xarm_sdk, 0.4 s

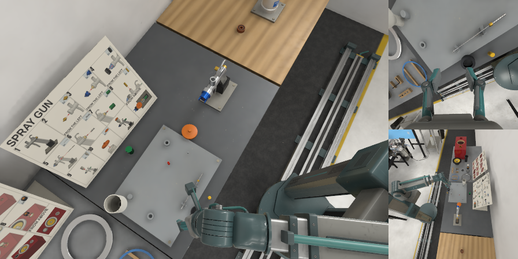R 395 -435 83, 17 -22 -96, -91 34 -24, 56. Base. Camera 365 -447 856, -22 -22 -95, -70 71 0
arm.set_servo_cartesian([394.5, -435.4, 83.0, -166.0, -8.3, -112.7])
arm.set_gripper_position(494)
base.move(0.0, 0.0, 0.0)

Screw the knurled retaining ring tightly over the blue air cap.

arm.set_servo_cartesian([367.9, -426.2, 59.1, -173.4, -8.3, -105.6])
